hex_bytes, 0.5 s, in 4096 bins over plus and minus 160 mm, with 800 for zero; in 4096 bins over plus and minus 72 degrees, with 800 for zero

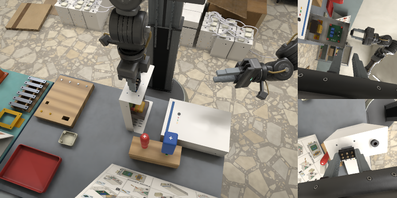R -42 497 356, 0 100 0, 29 0 96, 37. L 241 535 406, -99 0 -11, 0 -100 -1, 26. Base. Camera 794, 0 86 51, 100 0 0

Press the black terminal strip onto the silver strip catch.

7FE8048D47FC80E7F1C1B800800800800800800C3C800800800
